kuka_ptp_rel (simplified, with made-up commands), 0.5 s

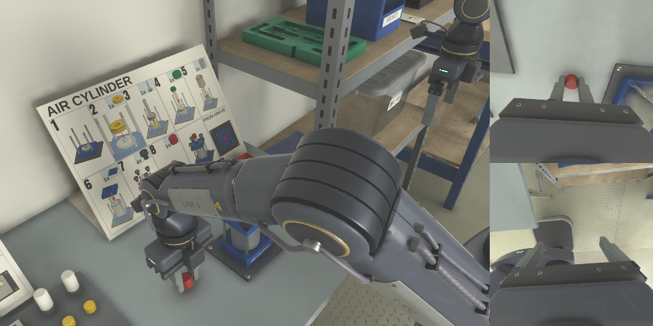R joints -33 -5 -20 110 -21 80 18, 329 -235 206, 0 0 -100, 0 -100 0, 110. L joints 16 36 5 84 -27 59 2, 522 337 25, 0 0 -100, 0 -100 0, 25. Torso joints 424. Base. Camera 141 588 650, 53 -58 -62, -74 -67 -1

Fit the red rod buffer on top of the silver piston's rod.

R: PTP_REL {A1 0.01, A2 0.06, A3 -0.01, A4 -0.03, A5 0.01, A6 -0.02, A7 -0.01}
L: PTP_REL {A1 -8.32, A2 -7.64, A3 1.79, A4 -2.06, A5 1.99, A6 12.39, A7 4.94}
L: GRIP(0.5)
